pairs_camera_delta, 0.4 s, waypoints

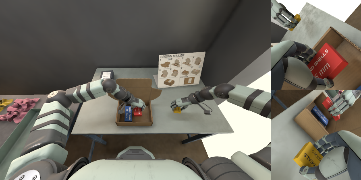R 280 128 603, 1 61 79, -99 -8 7, 40, tips 13 14 104, 17 66 105, 3 66 105, -11 66 102. L 15 131 608, -1 61 80, -100 1 -2, 47, tips 13 -9 105, 18 -68 105, 4 -68 106, -11 -69 102. Base. Head 0 52. Camera 1464, 0 -61 -79

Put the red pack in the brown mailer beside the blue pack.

R: position x=-6 y=+5 z=-6 rotation rx=-0.1 ry=-3.7 rz=-4.7 grip=-15 thumb thumb_x=+0 thumb_y=+17 thumb_z=-3 index index_x=+0 index_y=-9 index_z=-1 middle middle_x=+0 middle_y=-5 middle_z=-1 ring ring_x=+0 ring_y=-3 ring_z=+0 | L: position x=+23 y=+0 z=+1 rotation rx=+0.2 ry=+1.2 rz=+1.1 grip=-15 thumb thumb_x=+1 thumb_y=-19 thumb_z=-3 index index_x=+0 index_y=+10 index_z=-1 middle middle_x=-1 middle_y=+7 middle_z=-1 ring ring_x=+0 ring_y=+2 ring_z=+0 | base forward=+0 left=+0 turn_left=+0.0
